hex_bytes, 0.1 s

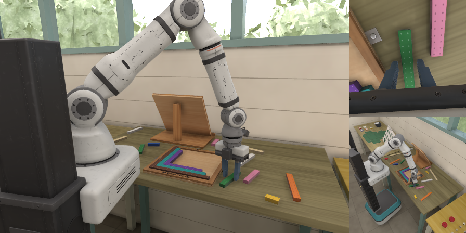R 199 418 782, 0 100 0, 75 0 -66, 34. Base. Camera 440, 0 24 97, 100 2 0

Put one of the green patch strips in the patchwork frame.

800800800800800800FEC800800800
